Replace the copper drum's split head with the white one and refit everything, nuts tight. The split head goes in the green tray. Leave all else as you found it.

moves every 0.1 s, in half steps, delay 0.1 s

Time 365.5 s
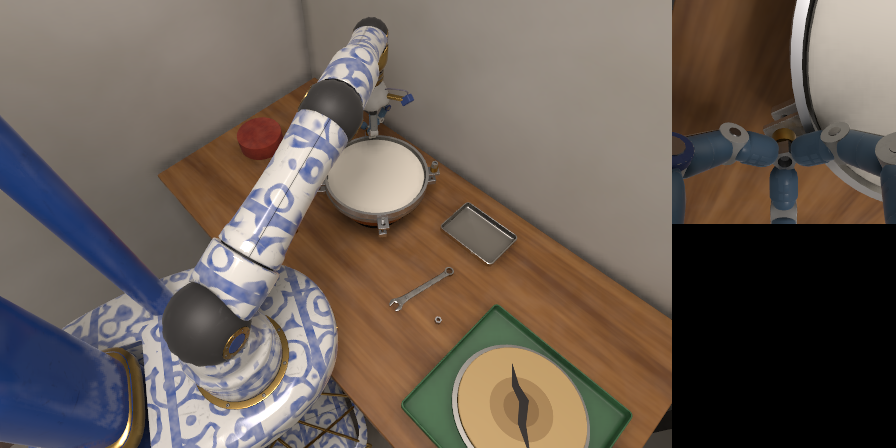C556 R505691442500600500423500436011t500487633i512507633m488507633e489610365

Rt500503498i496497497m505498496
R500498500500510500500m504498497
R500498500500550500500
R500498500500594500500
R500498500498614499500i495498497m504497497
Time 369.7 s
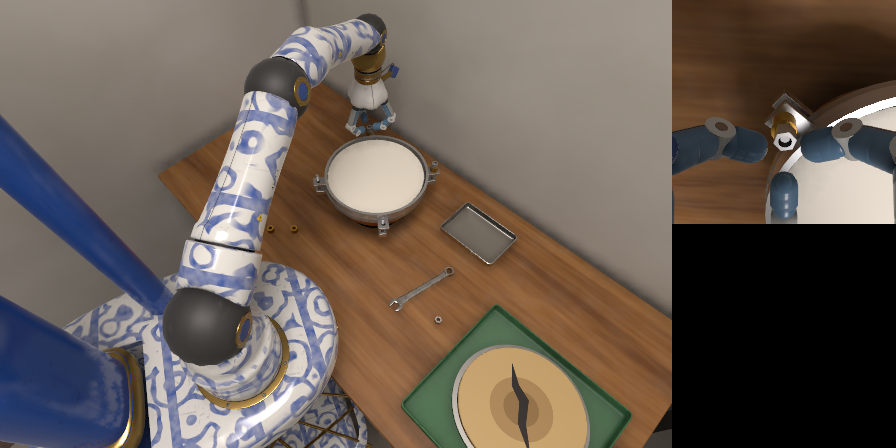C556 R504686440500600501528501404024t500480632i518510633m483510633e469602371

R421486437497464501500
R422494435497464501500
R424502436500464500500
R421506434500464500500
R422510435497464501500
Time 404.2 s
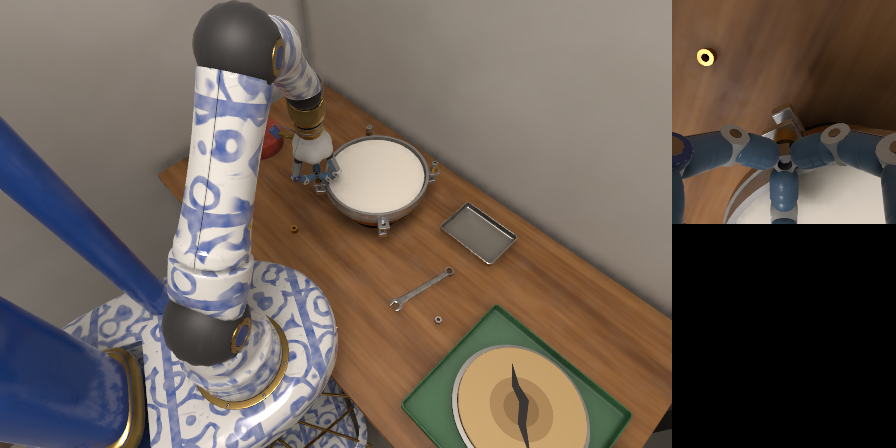C556 R474691404500600500591500541009t500488631i511507632m489506631e465571349

R499504495498618499500
R499504495498618499500i494496496
R500504496498606499500t500502499i497498498m502498499
R500504496498592499500t500501500i499500500m499500500
R500504496498562499500t500499500i501501500m499501500
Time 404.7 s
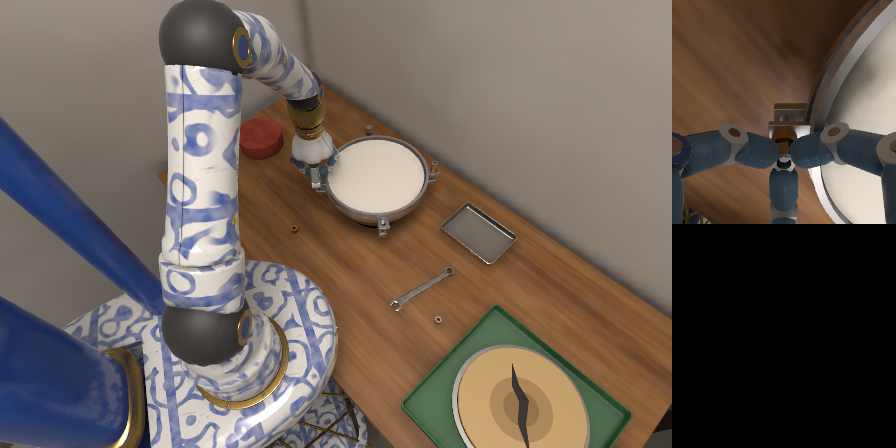C556 R474691404500600501586500449009t500487632i512506631m490506631e458571351

R500504496497528501500i501501500m498501500
Rt500498499i502502500m498502500
R499502497500500500500
Rm499501500
hold
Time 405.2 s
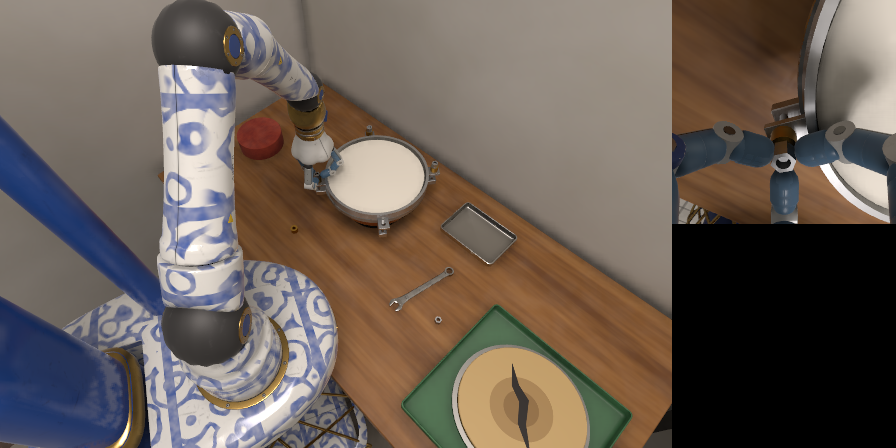C556 R474692404500600500573500432015t500484631i514508632m487508631e455571352

R500500500500472500500
R500500500500424500500
R500500500502394501500
R500498500502386501500t500499501m499500501
R500498500502382501500
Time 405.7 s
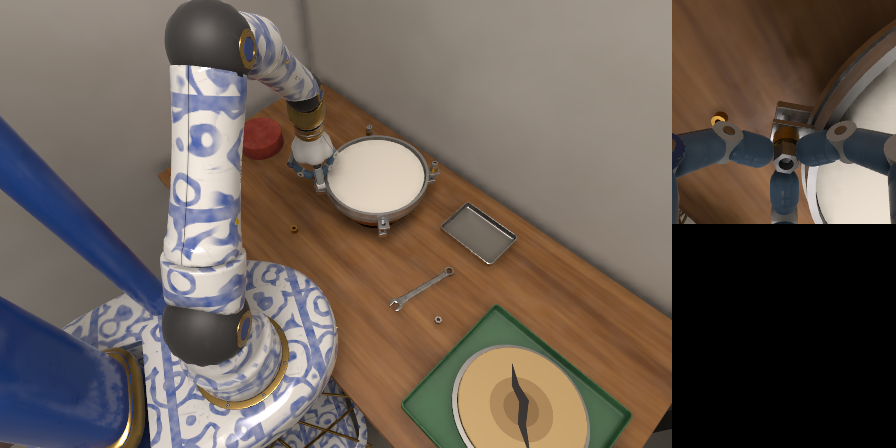C556 R474692404500600500600500496016t500484631i514509632m487508631e461571351

R499498502501382503500
R500500500501384503500i500499500
R500500500502384501500m499501500e543506491
R500498500502384501500
R500498500502382501500
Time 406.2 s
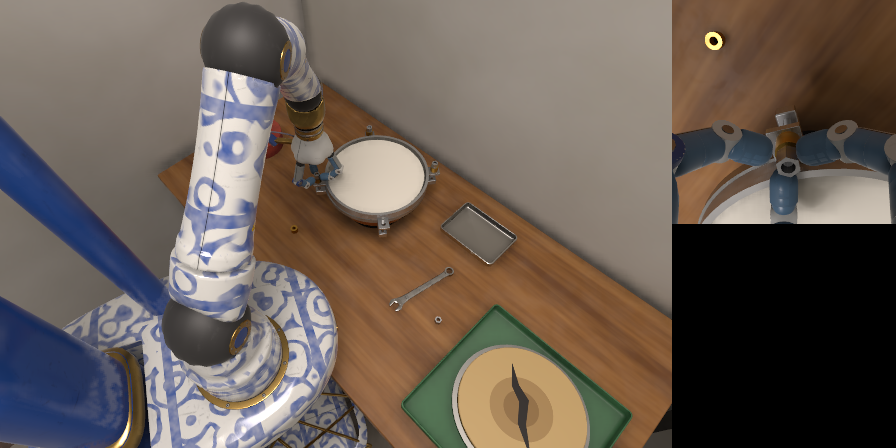C556 R474692404500600500546500589017t500483632i515509632m486508632e472572348

R499500502502382501500i500500501m499500501
R499500502500382500500t500499501
R500498500500384500500
R500498500502384501500
R500498500502384501500
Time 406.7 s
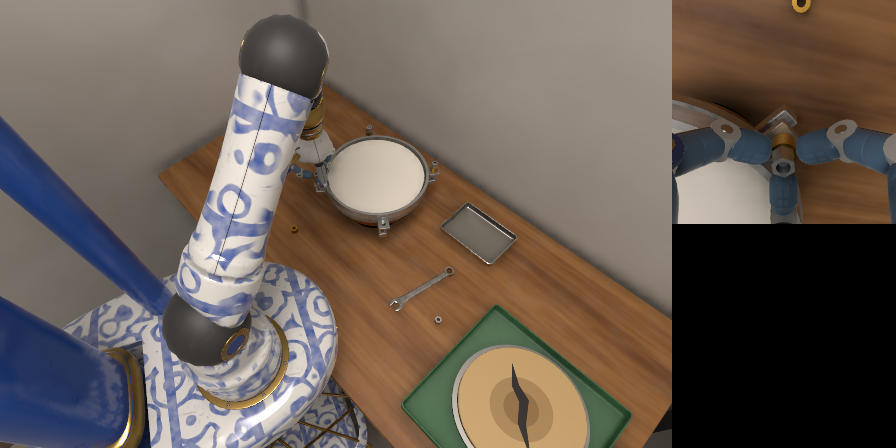C556 R474692404500600500440500580018t500483633i515509633m485508633e482575346

R500500500502384501500
R502500501502382501500
R500500500502382501500
R500498500501384498500
R500498500503384499500
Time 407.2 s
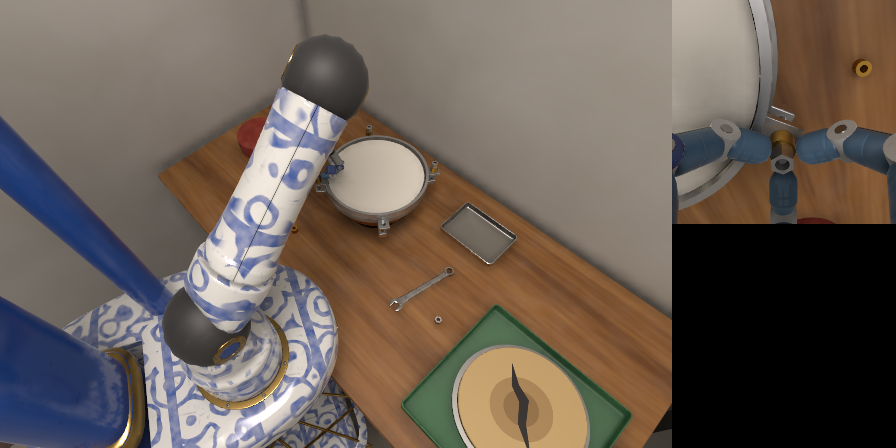C556 R473692404500600500402500481019t500483633i515509633m485508633e492580343

R500500500502384501500
R501500498500382500500
R500498500503392499500t500505500i495497500m505498500e536530494
R500498500503410499500
R500500500500438500500t500505500i495497500m505498500
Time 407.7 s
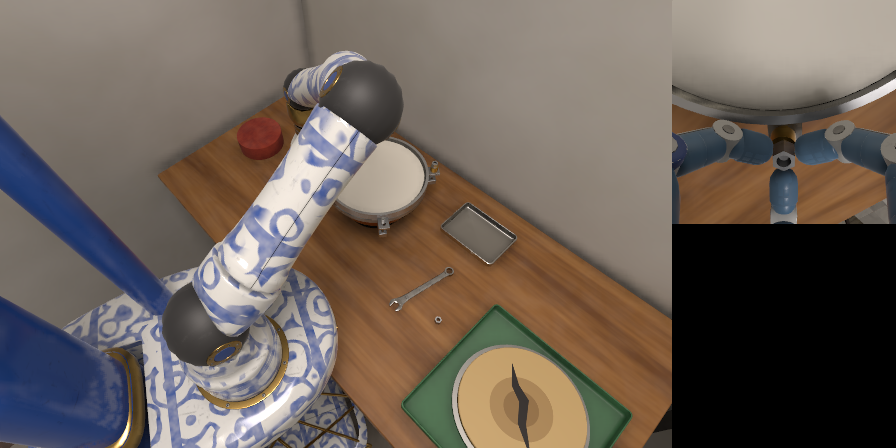C556 R473692404500600500459500409014t500485633i513508633m487508633e500586341

R500502500500472500500t500500499i499499499m501499499
R500500500t500502498i496498497m503498498
R500500500500500500500t500504497i494496495m505497496
R500500500t500506497i492495494m507496495
Rt500505497
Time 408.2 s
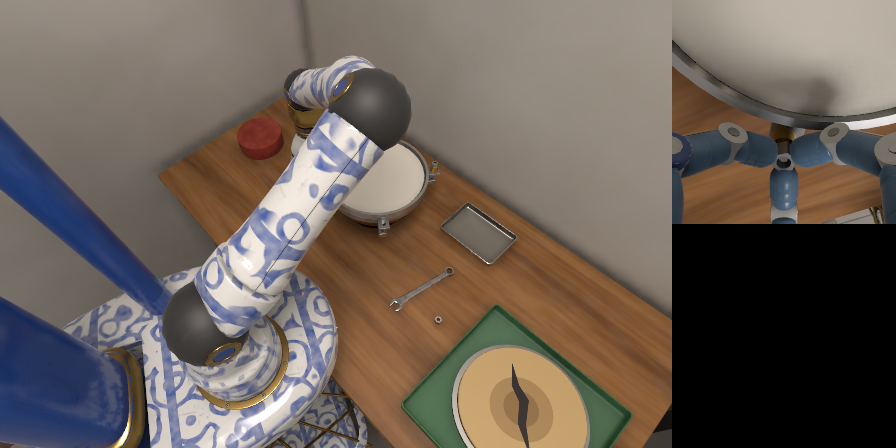C556 R473692404500600500478500402010t500487632i511507633m489506632e502588341

R500498500500526500500
R500500500500572500500
R500500500500604500500
R498500499497614501500
R498500499497614501500
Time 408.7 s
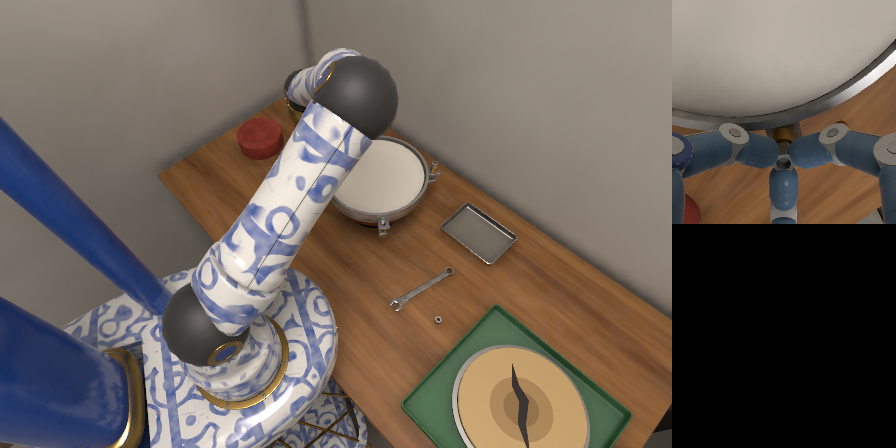C556 R474692404500600500428500430009t500487632i510506632m489506632e498584342

R500500500497612501500
R500500500498614499500
R501500498498614499500
R499500497500614500500
R499502497498614499500
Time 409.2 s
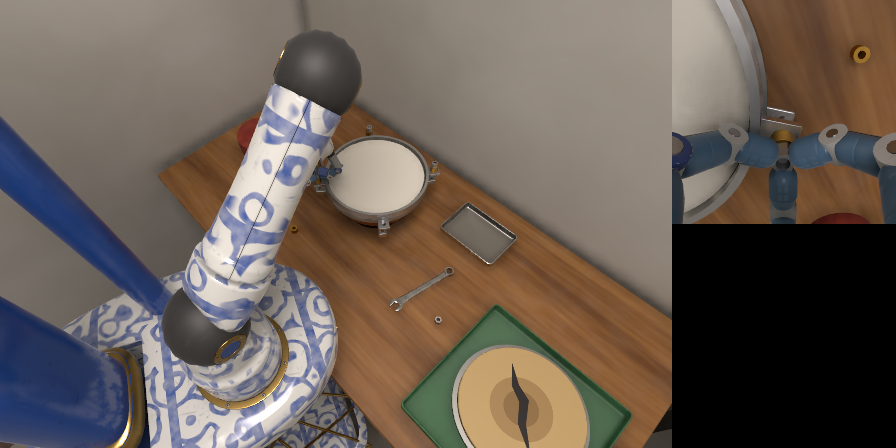C556 R474692404500600500409500541009t500487632i510506632m489506632e486576345

R499502497497614501500
R499502497497614501500
R499502497498614499500t500504498i495495496
R499502497498612499500
R500502496498612499500
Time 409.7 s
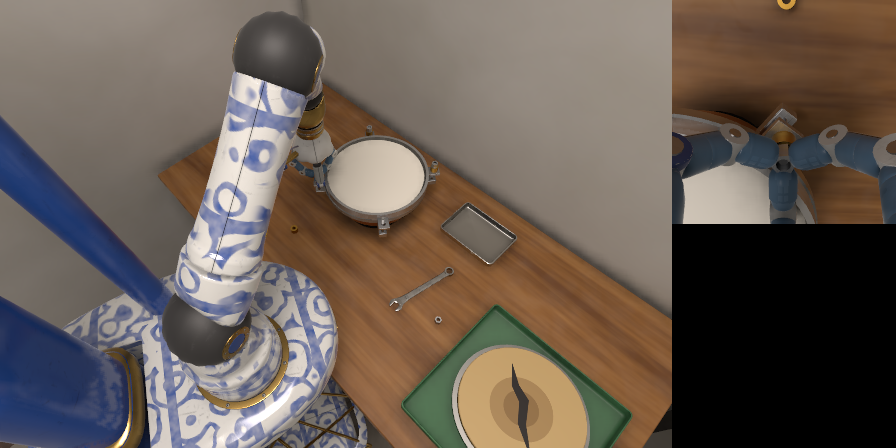C556 R474692404500600500494500600009t500488632i510507632m489506632e476573347

R500504496497614501500
R500504496497614501500
R500504496498612499500e471496506
R499504495498612499500
R499504495498612499500
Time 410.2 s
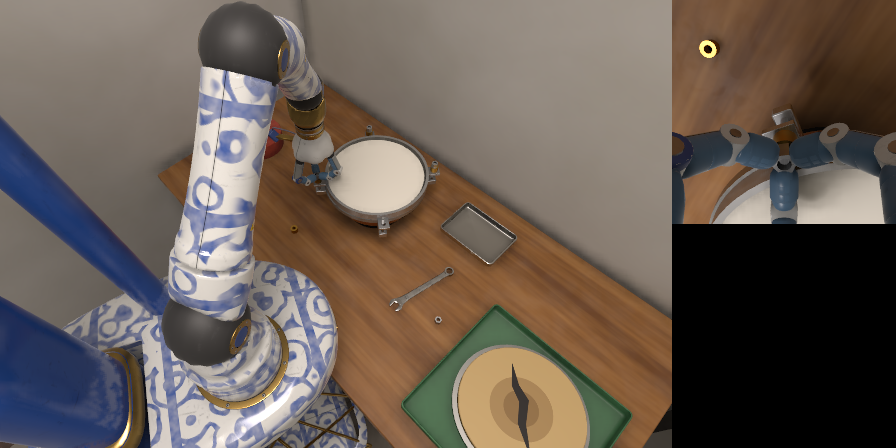C556 R474692404500600500580500560009t500488632i511507632m489506632e469571349

R499504495498612499500
R499504495498614499500
R500504496498598499500
R500504496498570499500
R500504496498540499500t500502499i496498498m503499499
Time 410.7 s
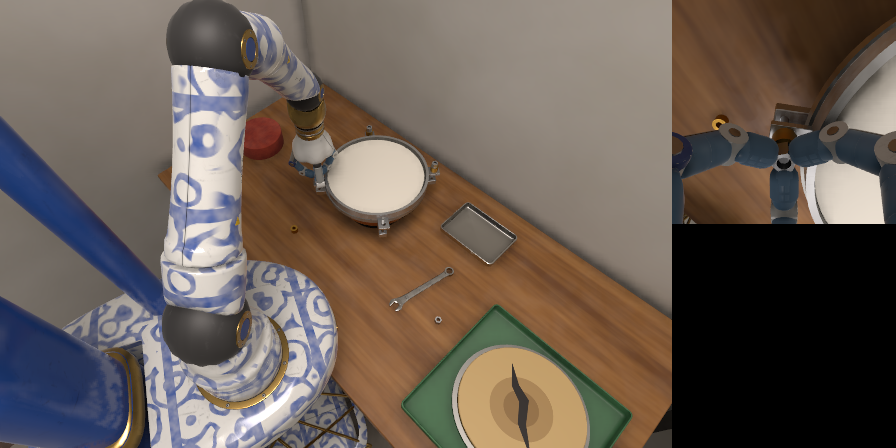C556 R474692404500600501594500466009t500487632i512506632m490506631e460571351

R499504497498518499500t500501500i499500500m500501500
Rt500499500i500501500m499501500
Rt500499500i501501500m498501500
Rt500498500i502502500m498501500
Rt500497500i502502500m497501500
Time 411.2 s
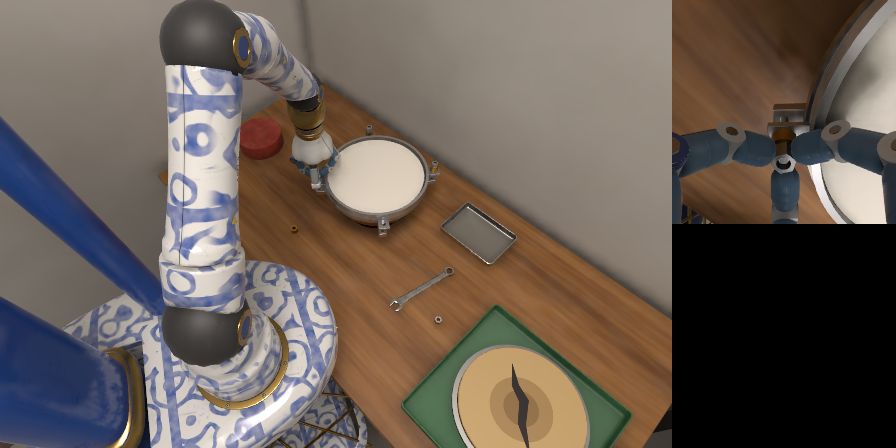C556 R474692404500600500589500454012t500485632i513506633m489507632e458571352

R499502497t500494500i504504500m495502501
Rt500496500i503503500
hold
Rm498501500
hold
Ri501500500
hold
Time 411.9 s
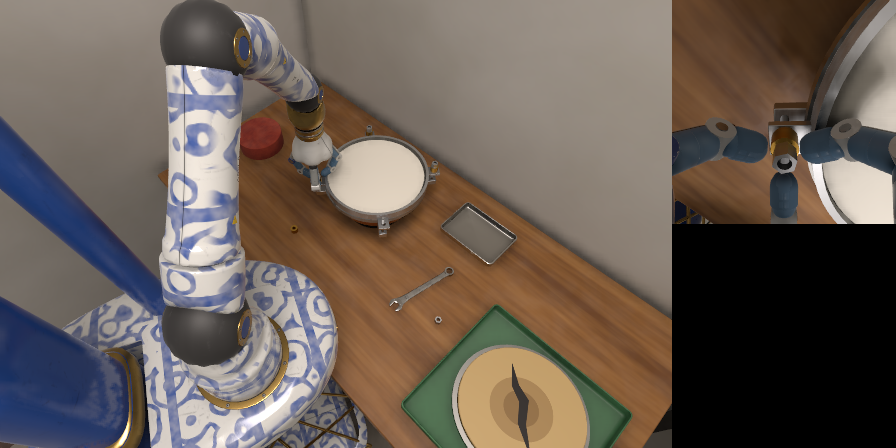C556 R474692404500600500589500454024t500480632i517510632m483510632e458571352

hold
R491476492500492500500t500499500
R479458481500484500500
R455476459500472500500
R438512444499462502500
R439548445499458502500
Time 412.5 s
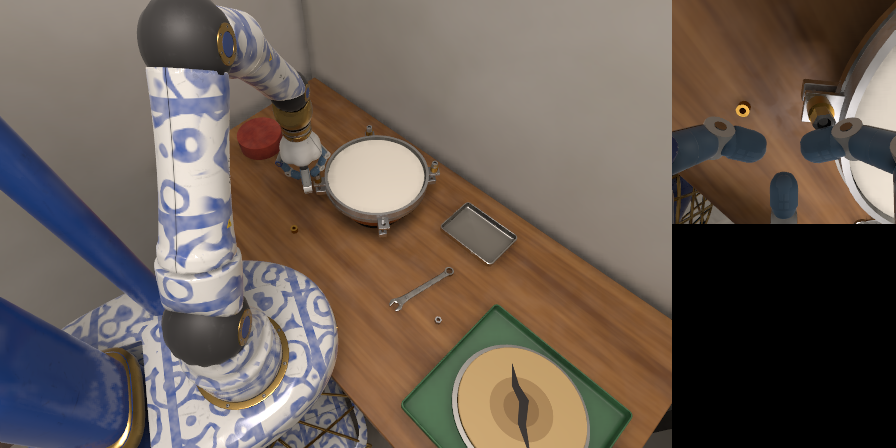C556 R467688397500600500595500469024t500479632i517510632m483510632e455566346

R450574454499456502500
R466590471499458502500
R483594485502466501500
R492582493502478501500
R498560496
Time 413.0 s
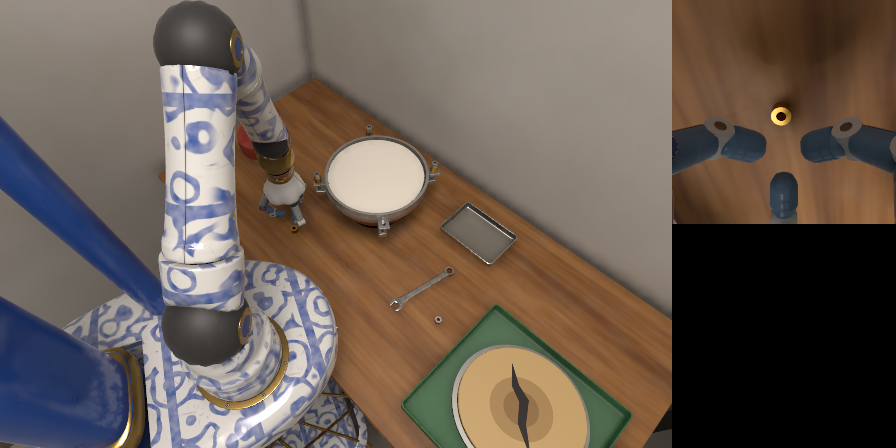C556 R457710389500600500600500506024t500479632i517510632m483510632e455573354

R500530500
hold
R501500498
hold
R500502500
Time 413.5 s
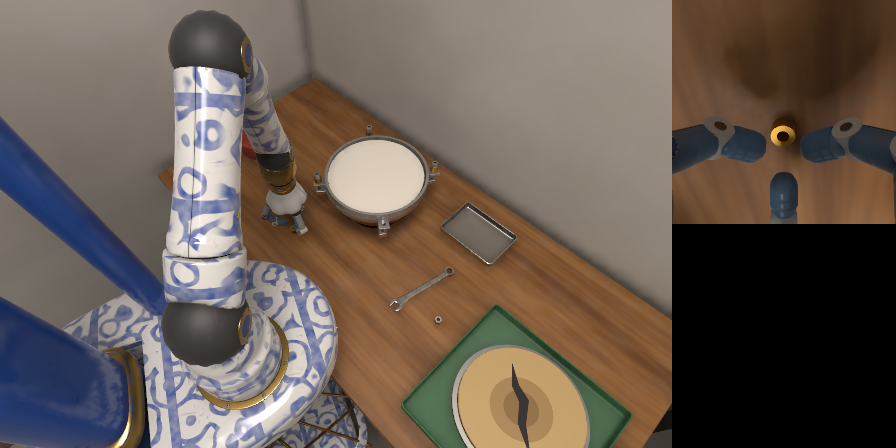C556 R457716389500600500600500507024t500479632i517510632m483510632e455579359

R500516500
R499530497t500503500i498499500m502499500
R499534497t500505500i496498500m504498500
R500526500
R500514500t500504500i496498500m504498500
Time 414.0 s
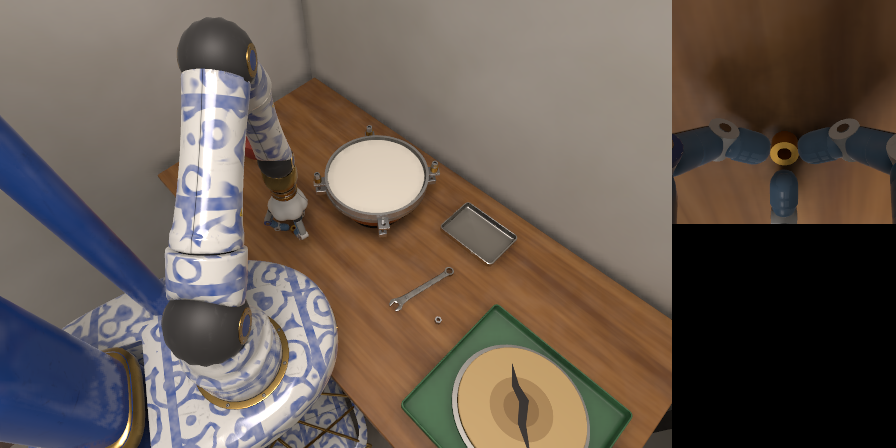C556 R457722388500600500600500507019t500483632i515509632m485509632e455583363

Rt500504500i496498500m504498500
Rt500499500i498499500m500500501
Rt500501499i497498498m503498498
R500496500500498500500t500503497i494496495m506496495
R503470499500488500500t500506496i492495494m509495493
R505438499500474500500
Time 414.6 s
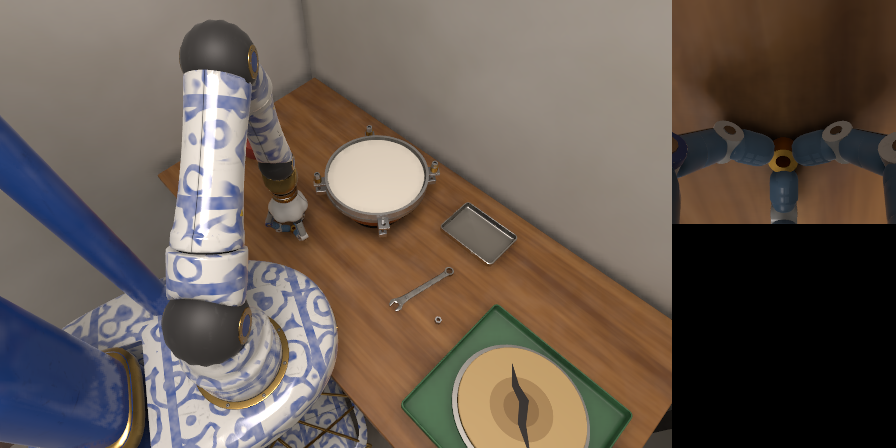C556 R457722389500600500600500508013t500485632i513507632m487507632e455584363

R514414497500458500500i493497495
R525402496500446500500
R540402491500442500500e549440422
R553408485499440502500e553450420
R570418481499440502500e548460424
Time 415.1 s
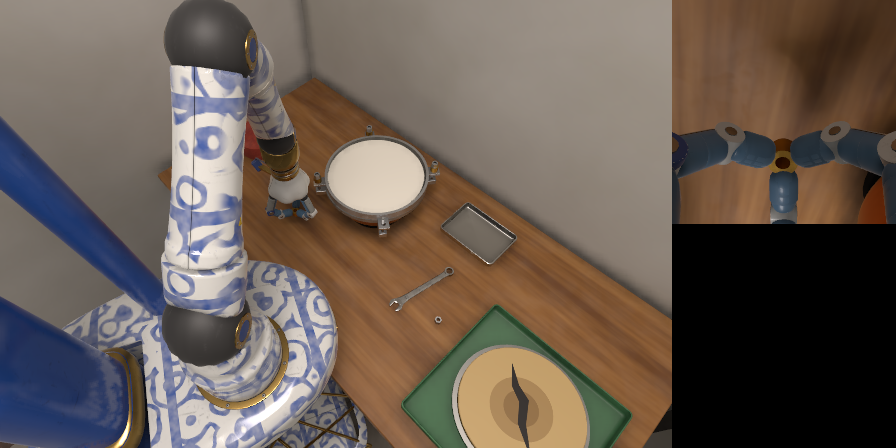C556 R462700387500600501589499546012t500485631i512506631m488507632e462568347

R578430479500440500500
R586444477500440500500
R594454475499440502500
R600464473499440502500
R599476471500442500500
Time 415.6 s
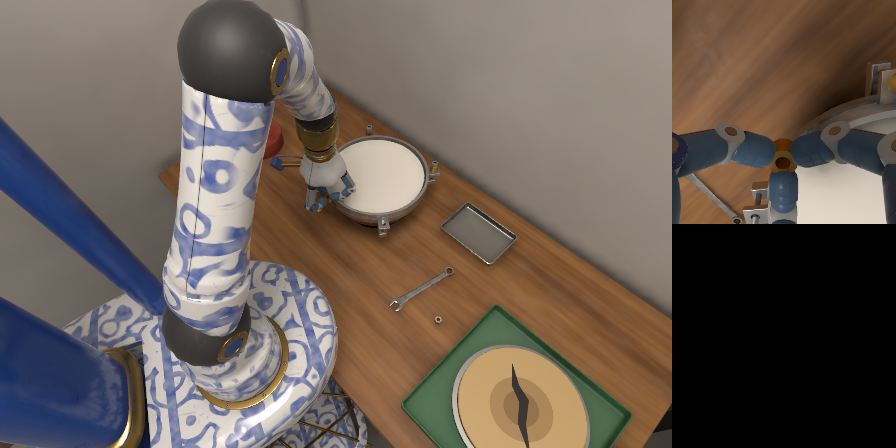C556 R486682380499600500544500590012t500485631i512506631m488507632e476560326

R600488469501442498500
R596500471501444498500
R573516479500456500500
R545524487500470500500
R522518494499484497500
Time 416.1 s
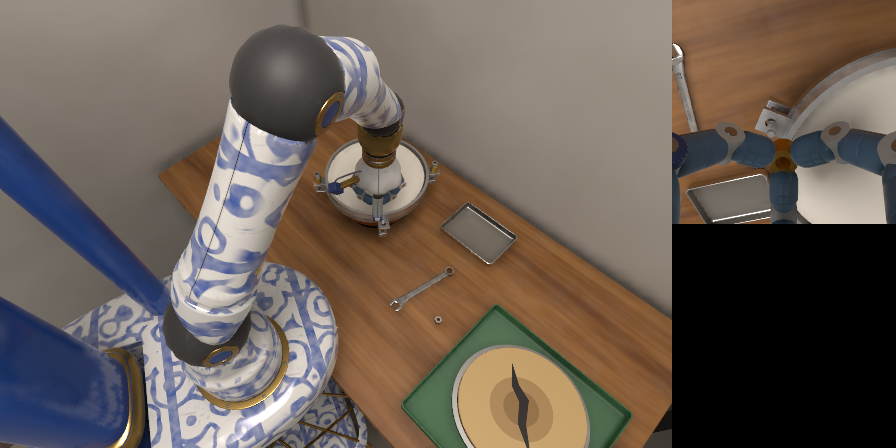C556 R508681373499600500500500600012t500485631i512506631m488507632e486562320

hold
hold
hold
R497510501
R497520501
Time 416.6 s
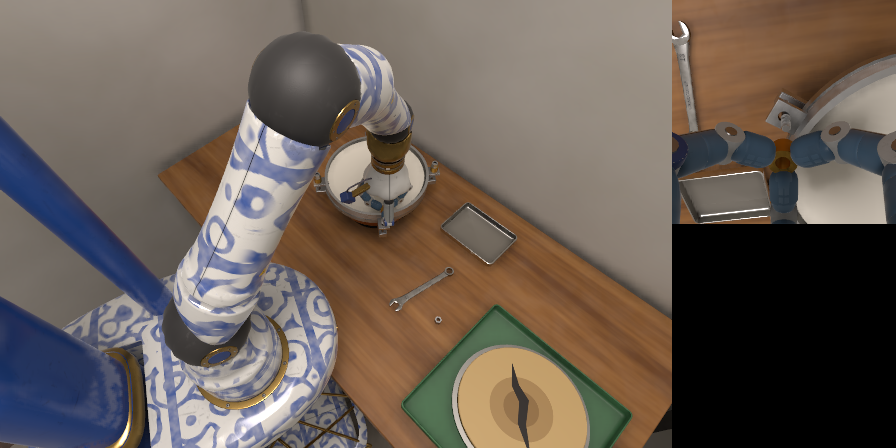C556 R511683372500600500493500600012t500485631i512506631m488507632e488564321

R497526501
R497526501
R498520499
R500516500
R500510500
